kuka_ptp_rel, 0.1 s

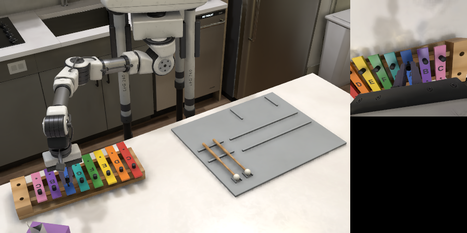R joints 72 99 -91 70 -82 92 -18, 742 -372 91, -1 -1 -100, 29 -96 1, 13. Torso joints 640. Base. Camera 1741 -162 1041, -80 12 -59, 15 99 0

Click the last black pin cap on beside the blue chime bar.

PTP_REL {A1 0.08, A2 -0.10, A3 -0.06, A4 0.23, A5 -0.06, A6 -0.13, A7 0.14}
GRIP(0.1)
